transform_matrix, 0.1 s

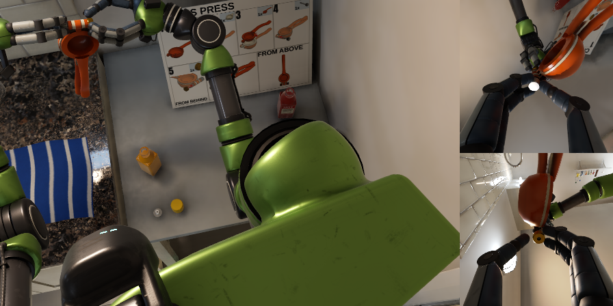R 636 -200 486, 29 92 27, -95 31 -4, 21, tips 0 -20 145, 12 18 147, -12 18 147. L 656 -137 506, -31 -92 -23, 72 -7 -69, 4, tips 0 11 144, 12 -12 145, -12 -8 146. Base. Camera 8 -57 1347, 26 -20 -94, -61 -79 0
right matrix: 0.119 -0.949 0.291 0.636 0.248 0.313 0.917 -0.200 -0.961 -0.037 0.273 0.486; gripper: 0.021; thumb: 0.000 -0.020 0.145; index: 0.012 0.018 0.147; middle: -0.012 0.018 0.147
left matrix: -0.622 0.719 -0.309 0.656 0.379 -0.068 -0.923 -0.137 -0.685 -0.691 -0.230 0.506; gripper: 0.004; thumb: 0.000 0.011 0.144; index: 0.012 -0.012 0.145; middle: -0.012 -0.008 0.146
base: 0.000 0.000 0.000

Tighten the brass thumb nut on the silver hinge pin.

right matrix: 0.118 -0.949 0.291 0.635 0.249 0.312 0.917 -0.200 -0.961 -0.036 0.274 0.487; thumb: 0.000 -0.019 0.145; index: 0.012 0.018 0.146
left matrix: -0.620 0.721 -0.310 0.655 0.380 -0.070 -0.922 -0.137 -0.687 -0.689 -0.231 0.507; gripper: 0.000; thumb: 0.000 -0.007 0.136; index: 0.012 0.005 0.138; middle: -0.012 0.007 0.139
